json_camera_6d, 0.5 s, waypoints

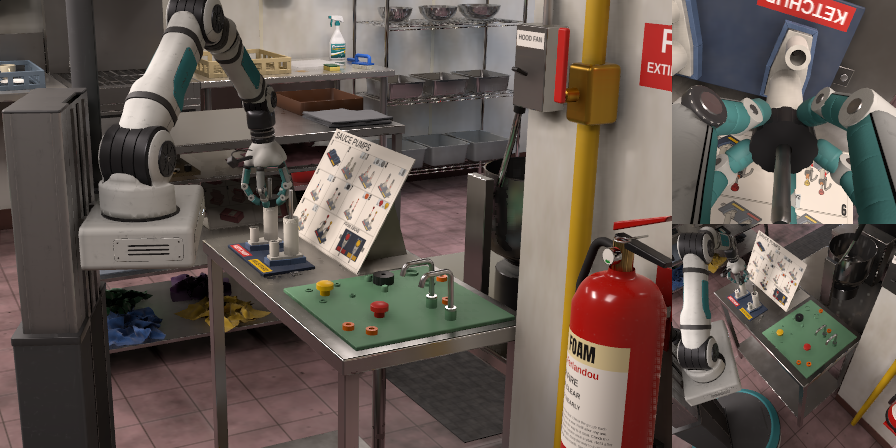R -166 -63 2416, 8 95 32, 22 -33 92, 42, tips 0 -29 146, 27 -9 146, 17 23 146, -17 25 146, -27 -9 146. Base. Camera 756, 0 -96 -28
{"arm": {"position": [-0.166, -0.063, 2.416], "rotation": [-0.971, 0.003, 0.237, 0.223, -0.327, 0.918], "gripper": 0.042, "thumb": [0.000, -0.029, 0.146], "index": [0.027, -0.009, 0.146], "middle": [0.017, 0.023, 0.146], "ring": [-0.017, 0.025, 0.146], "little": [-0.027, -0.009, 0.146]}, "base": [0.000, 0.000, 0.000]}

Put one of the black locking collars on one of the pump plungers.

{"arm": {"position": [-0.165, -0.058, 2.418], "rotation": [-0.892, -0.132, 0.433, 0.453, -0.251, 0.856], "gripper": 0.027, "thumb": [0.000, -0.019, 0.142], "index": [0.014, -0.005, 0.140], "middle": [0.007, 0.011, 0.139], "ring": [-0.008, 0.014, 0.140], "little": [-0.015, -0.004, 0.140]}, "base": [0.000, 0.000, 0.000]}
